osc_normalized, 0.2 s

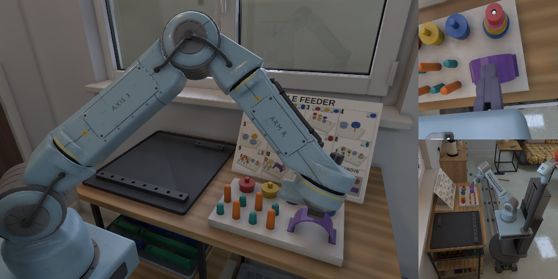R 395 -478 113, 65 1 -76, 0 -100 -1, 0. Base. Camera -156 -474 532, 81 39 -44, 42 -91 -3

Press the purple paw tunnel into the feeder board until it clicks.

[0.001, 0.006, -0.039, -0.008, 0.007, -0.001, 1.00, 0.000, 0.000, 0.000]
